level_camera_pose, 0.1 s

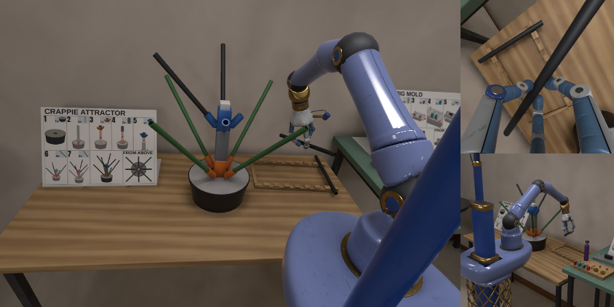R 336 497 904, 31 95 -3, -80 24 -55, 21, tips 0 -15 146, 17 11 147, -16 11 147. Base. Camera 704, 5 53 84, 100 -8 0
R584624476531595497420524445021t500500500i500500500m500500500 B500500500

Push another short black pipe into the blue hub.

R577611471543590499437530428006t500515492i495490496m508488494
